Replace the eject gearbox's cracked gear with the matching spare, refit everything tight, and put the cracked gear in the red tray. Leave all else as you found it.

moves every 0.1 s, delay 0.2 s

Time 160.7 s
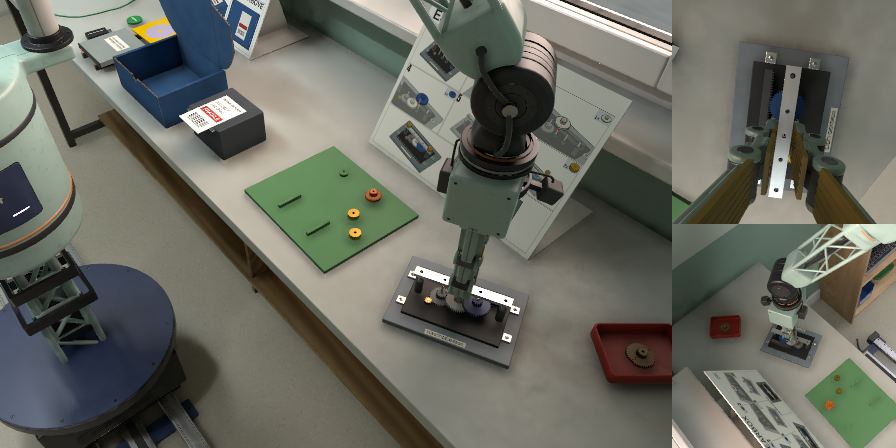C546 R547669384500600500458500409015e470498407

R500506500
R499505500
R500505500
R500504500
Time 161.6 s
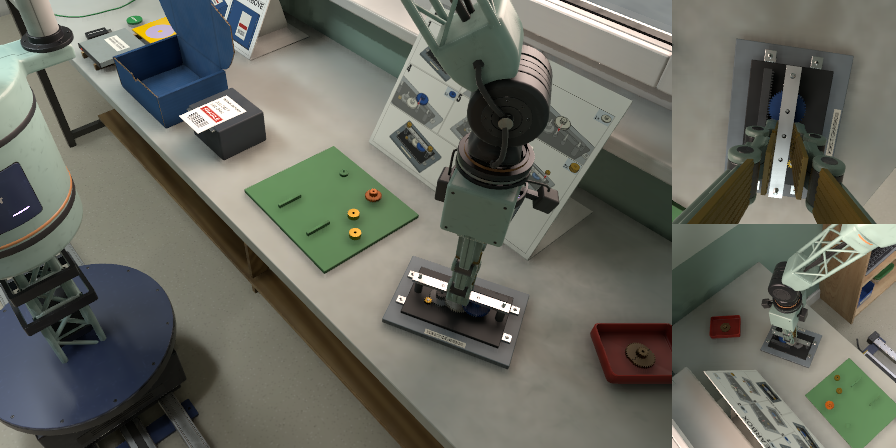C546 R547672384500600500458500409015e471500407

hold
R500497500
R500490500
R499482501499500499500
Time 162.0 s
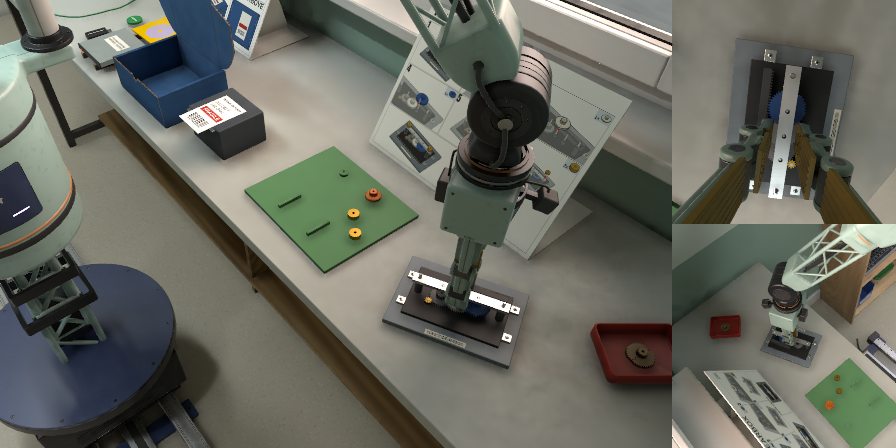C546 R547672384500600500458500409026e471500407

R496474505499499497500
R491472511498498494500
R485478517496497488500
R481488522495496484500
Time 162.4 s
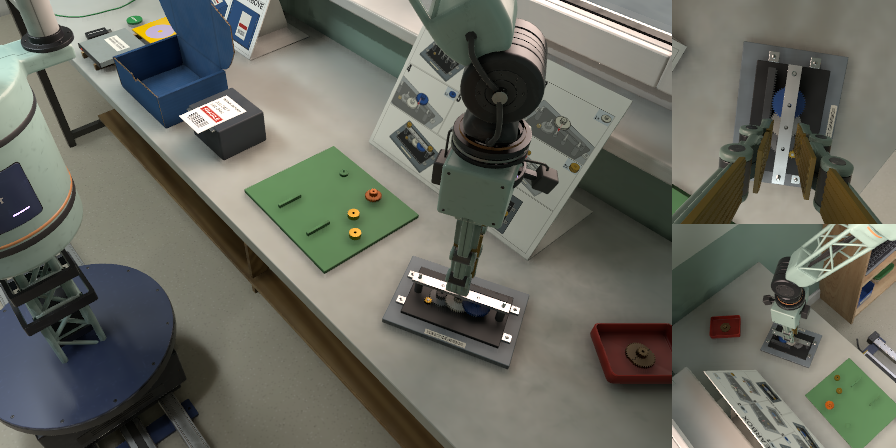C546 R545662386505600499460501408027e465490410

R478495523495496483500
R478498522495497483503
R479500522496497483500
R480501523496497484500
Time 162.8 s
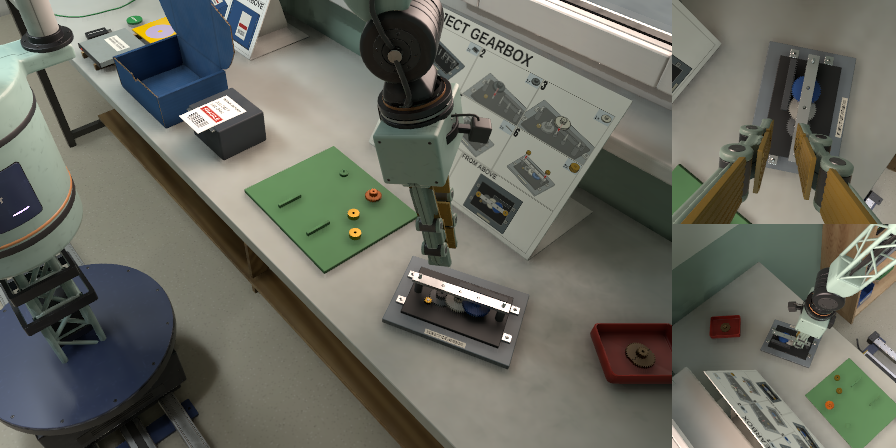C546 R536659396531595492465503406027e455475417

R479502524496496485500
R477502528496494486500
R472502533497493492500
R471502538498492499500
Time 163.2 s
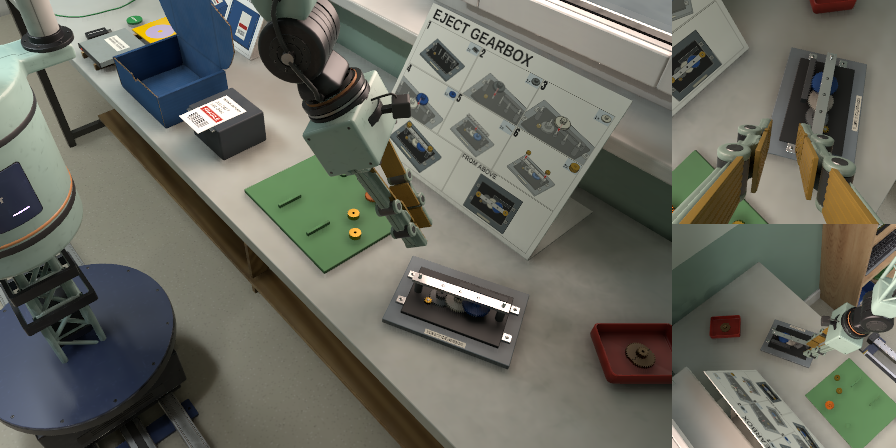C546 R526659407554584488472504404030e455473422

R475501535500492507500
R481500529502493514500
R485500524503494519500
R487501521503495520500
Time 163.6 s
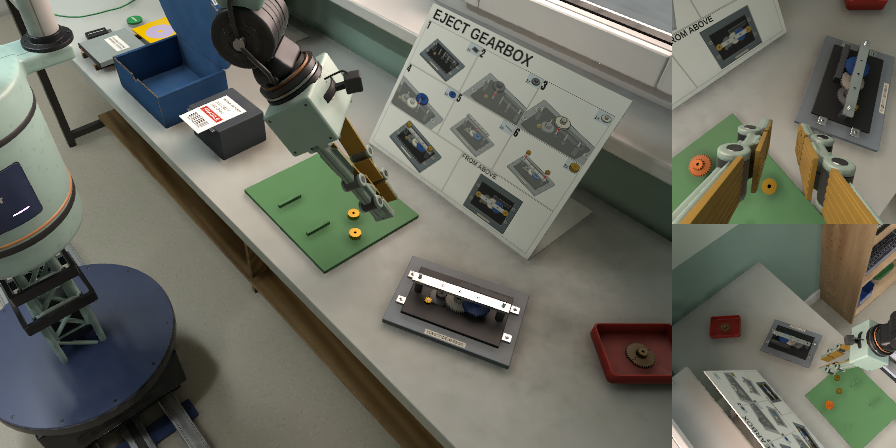C546 R515659421550586492483501402030e453470431

R488503520502496520500
R489506519502496520500
R491512518503496519500
R494517514502497518500
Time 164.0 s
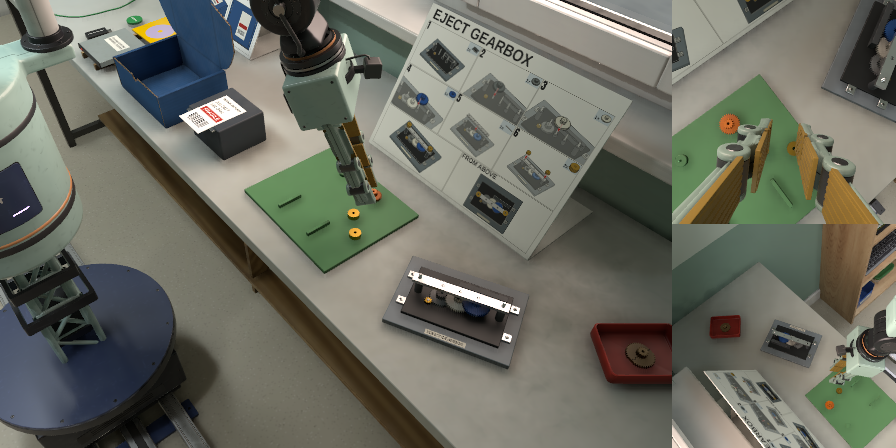C546 R509660430525597497489500401030e450467436

R497521512501498516500
R498523506501498512500
R499519502501499507500
R500512501
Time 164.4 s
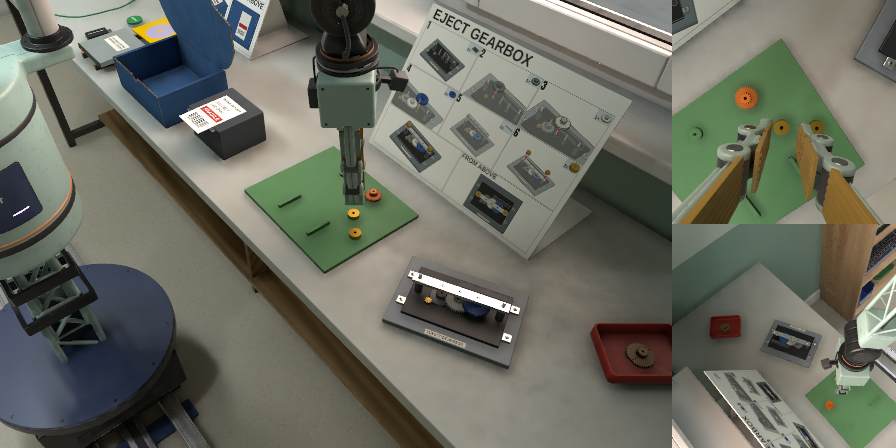C546 R507669435502600499493500400030e459476438

R500506500
R500503500
R500501500
hold
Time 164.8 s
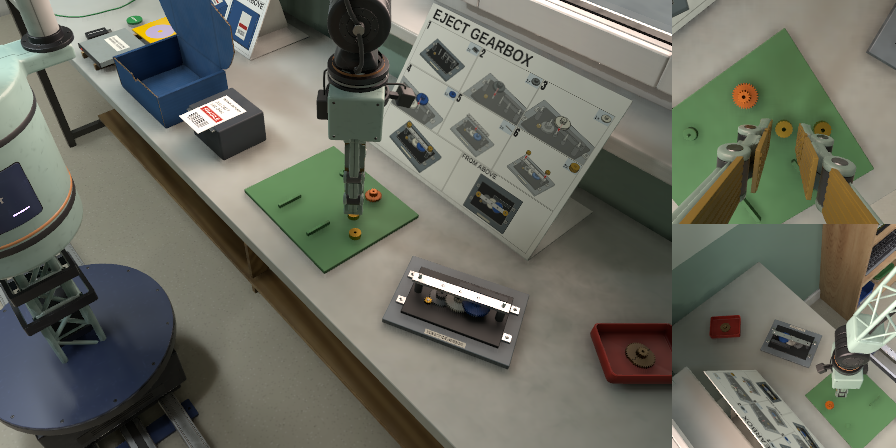C546 R507673435500600500493500400029e462479438

hold
R500500500
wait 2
R500503500
R500507500
